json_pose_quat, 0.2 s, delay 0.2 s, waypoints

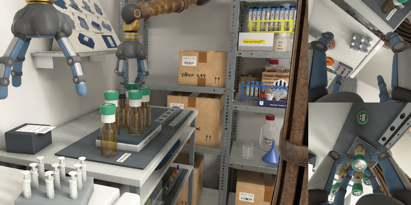R 592 -82 213, 0 0 -100, -100 4 0, 44, tips 0 -31 178, 31 0 178, 0 32 177, -32 0 178. L 476 452 291, 0 0 -100, -1 -100 0, 195, tips 0 110 179, 110 0 179, 0 -110 179, -110 0 179. Base. Camera -71 910 398, 48 -85 -22, -87 -49 1
{"right": {"position": [0.592, -0.082, 0.213], "rotation": [0.002, -0.693, 0.721, 0.000], "gripper": 0.044, "thumb": [0.000, -0.031, 0.178], "index": [0.031, 0.000, 0.178], "middle": [0.000, 0.032, 0.177], "ring": [-0.032, 0.000, 0.178]}, "left": {"position": [0.476, 0.452, 0.291], "rotation": [0.000, 1.000, -0.005, -0.001], "gripper": 0.195, "thumb": [0.000, 0.110, 0.179], "index": [0.110, 0.000, 0.179], "middle": [0.000, -0.110, 0.179], "ring": [-0.110, 0.000, 0.179]}, "base": [0.000, 0.000, 0.000]}

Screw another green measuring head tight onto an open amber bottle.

{"right": {"position": [0.592, -0.082, 0.209], "rotation": [0.002, -0.339, 0.941, 0.000], "gripper": 0.029, "thumb": [0.000, -0.013, 0.169], "index": [0.005, -0.001, 0.163], "middle": [0.000, 0.007, 0.165], "ring": [-0.005, 0.000, 0.164]}, "left": {"position": [0.476, 0.451, 0.291], "rotation": [0.000, 1.000, 0.000, 0.000]}}
